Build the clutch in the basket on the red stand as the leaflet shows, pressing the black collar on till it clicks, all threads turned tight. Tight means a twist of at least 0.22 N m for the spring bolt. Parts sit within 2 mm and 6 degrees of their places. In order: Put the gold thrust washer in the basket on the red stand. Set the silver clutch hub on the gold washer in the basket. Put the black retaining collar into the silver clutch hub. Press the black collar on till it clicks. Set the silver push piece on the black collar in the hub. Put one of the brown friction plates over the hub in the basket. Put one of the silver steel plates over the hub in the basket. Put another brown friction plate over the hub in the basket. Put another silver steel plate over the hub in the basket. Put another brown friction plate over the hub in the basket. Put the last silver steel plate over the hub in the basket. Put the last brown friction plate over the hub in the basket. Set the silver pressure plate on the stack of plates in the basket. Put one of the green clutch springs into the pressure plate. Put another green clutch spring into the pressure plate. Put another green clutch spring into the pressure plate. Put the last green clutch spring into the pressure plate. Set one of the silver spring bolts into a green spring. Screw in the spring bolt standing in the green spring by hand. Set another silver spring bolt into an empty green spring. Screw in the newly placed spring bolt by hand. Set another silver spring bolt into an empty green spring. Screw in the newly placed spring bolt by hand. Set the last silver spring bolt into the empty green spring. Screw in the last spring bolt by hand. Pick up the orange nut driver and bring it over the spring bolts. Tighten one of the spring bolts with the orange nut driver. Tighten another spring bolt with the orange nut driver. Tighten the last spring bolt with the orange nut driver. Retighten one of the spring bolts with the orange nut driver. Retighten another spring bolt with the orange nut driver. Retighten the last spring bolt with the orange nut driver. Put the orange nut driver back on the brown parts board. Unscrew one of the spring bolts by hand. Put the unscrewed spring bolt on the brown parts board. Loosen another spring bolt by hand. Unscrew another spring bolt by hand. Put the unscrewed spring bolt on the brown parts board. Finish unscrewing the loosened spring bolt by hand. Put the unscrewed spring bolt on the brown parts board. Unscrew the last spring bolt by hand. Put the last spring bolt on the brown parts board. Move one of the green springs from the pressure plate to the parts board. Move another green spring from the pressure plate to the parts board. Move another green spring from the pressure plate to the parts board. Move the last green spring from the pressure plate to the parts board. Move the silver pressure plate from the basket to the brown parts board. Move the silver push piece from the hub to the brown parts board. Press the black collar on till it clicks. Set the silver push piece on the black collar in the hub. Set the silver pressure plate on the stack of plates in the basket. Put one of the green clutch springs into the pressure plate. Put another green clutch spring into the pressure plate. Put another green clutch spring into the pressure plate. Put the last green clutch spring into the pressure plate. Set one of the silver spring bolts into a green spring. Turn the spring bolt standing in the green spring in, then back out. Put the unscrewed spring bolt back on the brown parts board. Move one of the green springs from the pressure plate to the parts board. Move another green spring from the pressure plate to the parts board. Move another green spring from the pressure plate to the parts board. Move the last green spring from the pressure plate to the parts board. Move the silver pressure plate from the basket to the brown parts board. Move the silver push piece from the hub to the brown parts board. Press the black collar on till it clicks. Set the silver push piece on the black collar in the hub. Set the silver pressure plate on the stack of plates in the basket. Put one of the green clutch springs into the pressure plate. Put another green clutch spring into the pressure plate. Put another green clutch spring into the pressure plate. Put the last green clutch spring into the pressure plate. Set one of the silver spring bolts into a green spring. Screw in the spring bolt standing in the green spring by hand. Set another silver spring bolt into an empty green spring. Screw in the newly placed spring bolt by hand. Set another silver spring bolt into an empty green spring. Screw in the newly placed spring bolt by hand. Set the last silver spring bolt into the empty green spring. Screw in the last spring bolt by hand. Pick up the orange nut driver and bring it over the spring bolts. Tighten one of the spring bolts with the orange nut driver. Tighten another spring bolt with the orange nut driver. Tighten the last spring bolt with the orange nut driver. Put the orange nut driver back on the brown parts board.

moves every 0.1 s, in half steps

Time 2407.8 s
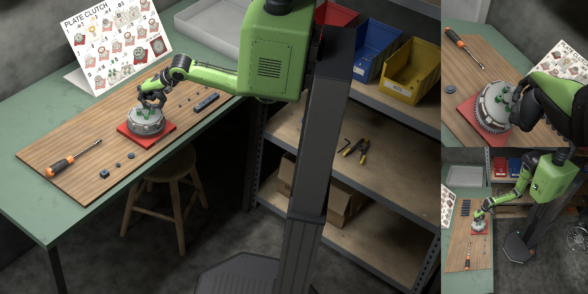C543 R457832659500600500410500544000t516536607i522556609m506543571r490541562e551789637

hold
Rt499508497i500492497
Rt501506498i500494497
Rt499503498i501497498
Rt496499499i502501499
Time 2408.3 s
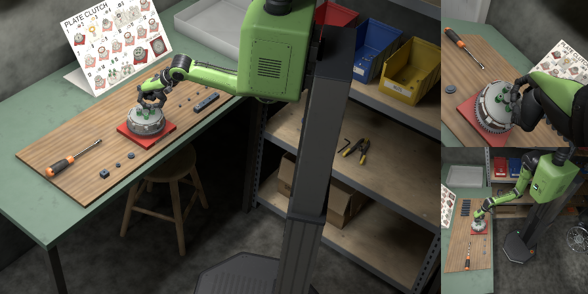C543 R457832659500600500410500544000t513537607i525554609m506543571r490541562e551789637

Rt495498499i503503499
Rt498497500i502504500
Rt503497500i498505500
Rt507497500i493504500
Rt508498500i492503500
